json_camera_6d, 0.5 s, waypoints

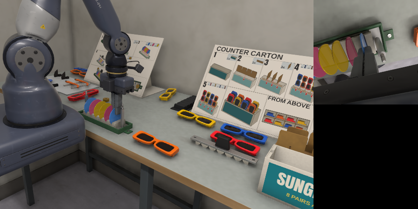R -135 20 831, -6 93 35, 80 26 -55, 1. Base. Camera 1180, 5 -93 -35
{"arm": {"position": [-0.135, 0.020, 0.831], "rotation": [0.601, -0.250, 0.759, 0.797, 0.257, -0.546], "gripper": 0.001}, "base": [0.000, 0.000, 0.000]}

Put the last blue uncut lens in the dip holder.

{"arm": {"position": [-0.134, 0.020, 0.831], "rotation": [0.600, -0.252, 0.759, 0.798, 0.256, -0.546], "gripper": 0.016}, "base": [0.000, 0.000, 0.000]}
